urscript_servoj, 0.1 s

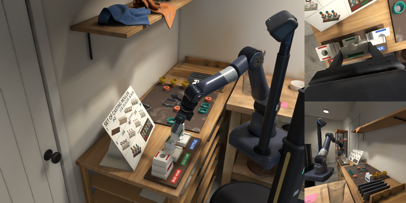R joints -83 35 69 -20 67 58, 199 531 202, 34 12 -93, 50 -86 7, 74. Torso joints 511. Base. Camera -743 1324 1050, 72 -49 -50, -57 -82 -1
servoj([-1.4430, 0.6159, 1.1974, -0.3527, 1.1728, 1.0160])
rq_move(84)
set_torso([0.511])
set_base([0.000, 0.000, 0.0000])

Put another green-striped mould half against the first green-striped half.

servoj([-1.4873, 0.6671, 1.2270, -0.3673, 1.1100, 1.0882])
rq_move(107)
